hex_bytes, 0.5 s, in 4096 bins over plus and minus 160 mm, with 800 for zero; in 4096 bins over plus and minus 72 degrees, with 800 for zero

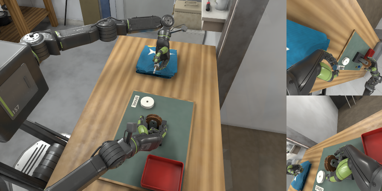R 42 649 454, 12 29 95, 93 31 -22, 50, tips 15 2 124, 15 91 126, 6 44 74, -10 40 66, -21 39 60. L 71 638 778, -48 7 -87, -32 -94 10, 15, tips 15 -32 124, 23 -62 125, 6 -62 124, -10 -43 56, -22 -42 51. Base. Camera 742, 1 74 67, 100 -1 0

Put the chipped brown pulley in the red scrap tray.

8198048438008008009A37FA87A801800787800800800800800800800800800800800800800800800800FFD800800800800800800800800800800800800800800800800800800
